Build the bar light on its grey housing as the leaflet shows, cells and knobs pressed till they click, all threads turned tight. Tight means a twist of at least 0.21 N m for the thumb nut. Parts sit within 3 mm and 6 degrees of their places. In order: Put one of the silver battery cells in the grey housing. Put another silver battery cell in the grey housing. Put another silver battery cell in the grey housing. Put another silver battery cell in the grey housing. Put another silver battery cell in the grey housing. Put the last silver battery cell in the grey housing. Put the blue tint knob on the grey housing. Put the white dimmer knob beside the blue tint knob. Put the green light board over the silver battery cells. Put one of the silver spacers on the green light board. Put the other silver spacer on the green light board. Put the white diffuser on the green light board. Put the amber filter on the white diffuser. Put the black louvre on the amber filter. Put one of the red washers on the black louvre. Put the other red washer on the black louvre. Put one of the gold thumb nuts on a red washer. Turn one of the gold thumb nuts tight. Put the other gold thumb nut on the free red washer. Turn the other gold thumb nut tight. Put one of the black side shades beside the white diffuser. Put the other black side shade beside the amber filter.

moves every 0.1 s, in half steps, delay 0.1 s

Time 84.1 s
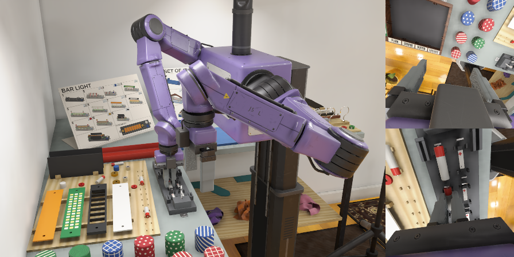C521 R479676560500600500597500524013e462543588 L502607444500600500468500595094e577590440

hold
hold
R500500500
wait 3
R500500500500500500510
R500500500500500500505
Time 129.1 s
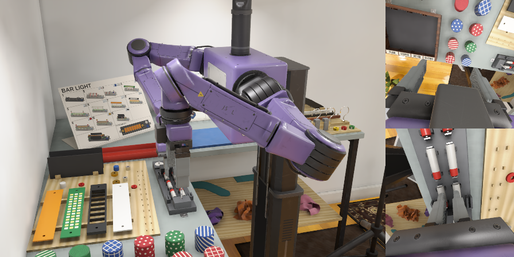C521 R479673577500600500403500475018e448571639 L491607449500600500477500597094e565590438

R490478505500506500500
R475466511500514500500
R449464521500528500500
R424472534500542500500e522482571
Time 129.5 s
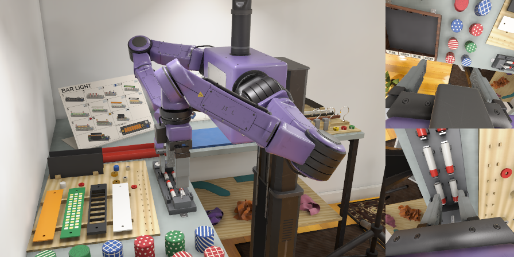C521 R475668578500600500402500482035e449567643 L491607449500600500477500597094e565590438

R401486545500556500500
R389496550500562500500
R383502554500566500500
R383504552500566500500
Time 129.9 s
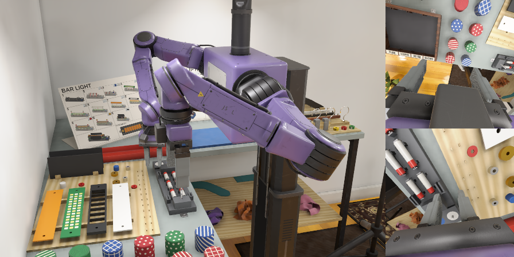C521 R460667585500600500401500511035e452566653 L491607449500600500477500597094e565590438

R383504552500568500500e520506543
R381504552500568502500e514508531
R383506554502566502500e511510525
R387506552502564500500
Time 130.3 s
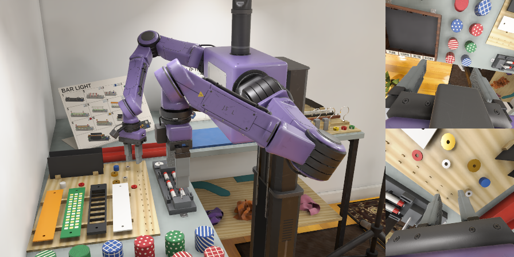C521 R441667593500600500413501549035e456566661 L491607449500600500477500597094e565590438

R401504545500556500500
R422502534500544500500
R451500521500526502500
hold
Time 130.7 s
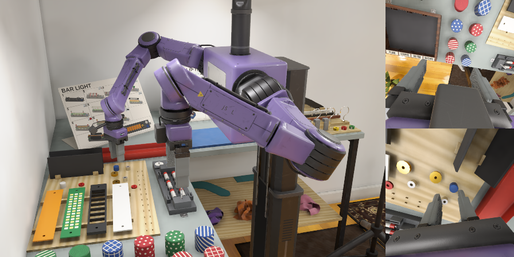C521 R424668600501600500433501574035e457567663 L490607449500600500477500597094e565590438

hold
R500500500
R500500500500500500500
hold
R500500500
